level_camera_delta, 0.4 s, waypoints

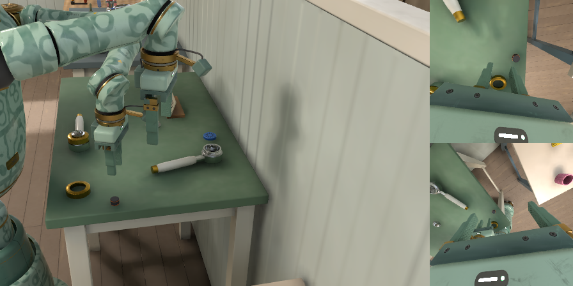R -90 413 800, -1 100 1, -12 1 -99, 110. L -217 603 938, 0 100 0, -12 0 -99, 36. Camera 1548, 2 49 87, 100 -5 0

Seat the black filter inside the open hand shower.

R511506494500500499500 L501508460500500500500
